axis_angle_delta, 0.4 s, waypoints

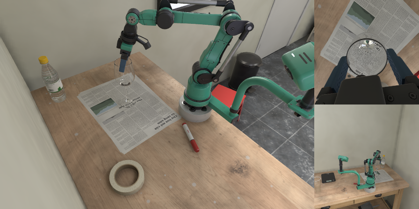R 218 -190 228, 20 -17 -97, -66 -75 0, 67. Camera 523 423 681, -43 -57 -71, -80 59 1

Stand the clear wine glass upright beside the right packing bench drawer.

position: -0.2 -0.6 -2.2; rotation: -0.04 -0.04 -1.00 1.0; gripper: 6.3
